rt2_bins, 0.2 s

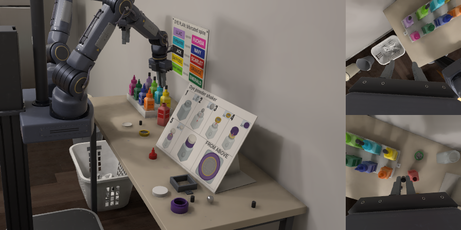R 515 -24 1030, 16 7 -99, 41 -91 0, 12. L 464 398 1152, -1 0 -100, -58 -82 0, 49. Base. Camera -195 -1739 1582, 39 85 -36, 92 -39 6

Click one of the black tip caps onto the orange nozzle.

0 114 164 137 128 128 170 255 128 128 128 128 128 128 142 128 128 128
